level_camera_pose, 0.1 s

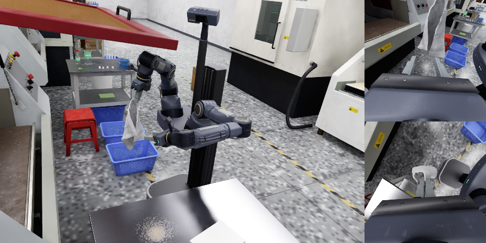R -185 512 1291, -24 97 11, 41 0 91, 2. L -95 644 1166, -75 32 58, 62 0 79, 48. Camera 1686, 4 43 90, 100 -9 0
R454628573476597511541500591002 L476661541425532558562500579048

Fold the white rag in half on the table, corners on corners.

R454628573476597511541500591000
